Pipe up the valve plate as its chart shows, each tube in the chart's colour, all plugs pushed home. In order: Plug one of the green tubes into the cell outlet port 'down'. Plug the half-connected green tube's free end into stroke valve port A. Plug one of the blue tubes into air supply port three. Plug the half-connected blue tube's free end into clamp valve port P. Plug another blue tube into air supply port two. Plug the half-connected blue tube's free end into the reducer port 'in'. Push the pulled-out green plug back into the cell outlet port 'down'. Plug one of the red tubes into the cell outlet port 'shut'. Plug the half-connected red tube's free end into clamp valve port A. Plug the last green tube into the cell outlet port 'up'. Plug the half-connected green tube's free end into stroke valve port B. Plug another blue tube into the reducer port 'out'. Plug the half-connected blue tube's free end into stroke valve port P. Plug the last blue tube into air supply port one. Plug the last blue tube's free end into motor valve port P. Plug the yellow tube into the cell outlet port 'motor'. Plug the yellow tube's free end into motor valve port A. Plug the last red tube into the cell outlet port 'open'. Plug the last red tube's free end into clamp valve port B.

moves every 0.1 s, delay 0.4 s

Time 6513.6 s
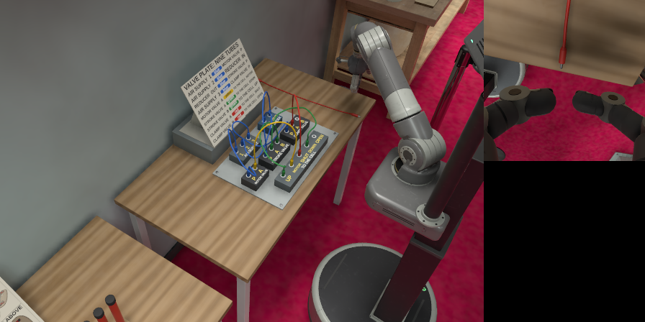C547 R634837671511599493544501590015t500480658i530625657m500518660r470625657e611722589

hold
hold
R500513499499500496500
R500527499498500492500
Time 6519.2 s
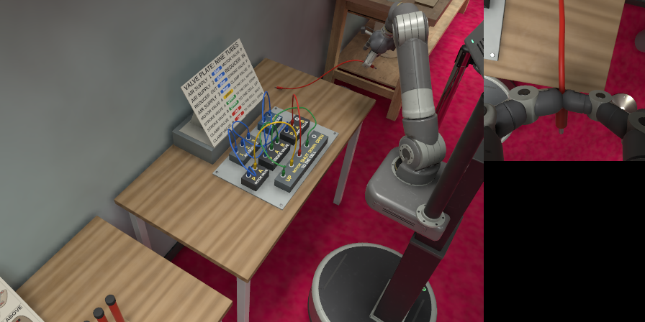C547 R638790672468593521543495590000t500487659i530595676m500507661r470594677e636691568

R452497465503498512500
R451508465503498511500
R451512465503498509500
R451513464502499508500
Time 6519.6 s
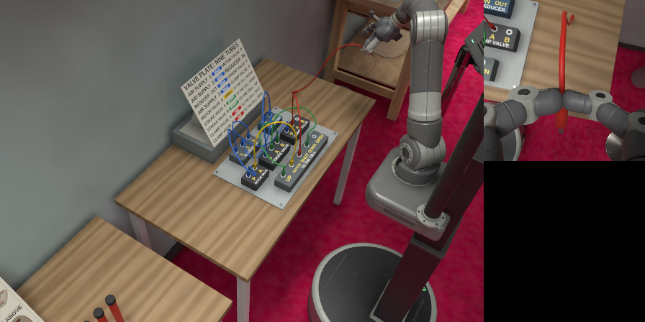C547 R625773663449582527542496591000t500487659i530595676m500507661r470594677e641683553

R451514464501499507500
R452516465501498506500t500517488i500499500m500473480
R454520466501498505500t500516489m500476482r500499500
R456527467t500518488m500473480
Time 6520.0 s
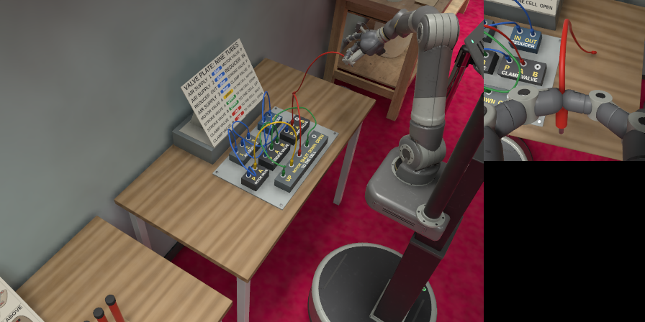C547 R603777647437572529540498592000t500487659i530595676m500507661r470594677e642678541

R462536472500499502500t500519486m500471477
R471547478500499502500r500501500
R482555485500499502500
R491560492i500501500e470519542
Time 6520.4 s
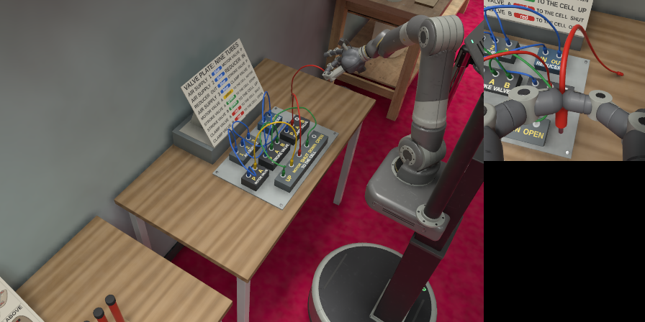C547 R582786632432567529538499592000t500487659i530594676m500507661r470593677e640677537

R497561496500500501500
R499562498
R500559499
R500552500
